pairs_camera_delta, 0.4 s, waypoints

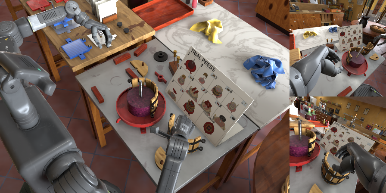R 134 129 1176, -11 21 97, 51 -83 23, 30, tips 15 24 124, 21 69 125, 4 69 125, -12 70 122, -28 72 109. L -199 -252 1346, 24 95 19, -94 28 -21, 20, tips 15 -29 125, 21 -64 125, 4 -64 126, -12 -64 122, -28 -67 110. Base. Camera 1185, 0 -63 -78

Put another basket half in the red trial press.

R: position x=+2 y=+46 z=+57 rotation rx=-0.2 ry=-1.5 rz=+1.0 grip=+1 thumb thumb_x=+0 thumb_y=+0 thumb_z=+0 index index_x=+0 index_y=+0 index_z=+0 middle middle_x=+0 middle_y=-1 middle_z=+0 little little_x=+0 little_y=+0 little_z=+0 | L: position x=+0 y=+0 z=+0 grip=+1 thumb thumb_x=+0 thumb_y=+1 thumb_z=+0 middle middle_x=+0 middle_y=+0 middle_z=+0 ring ring_x=+0 ring_y=+0 ring_z=+0 little little_x=+0 little_y=+0 little_z=+0
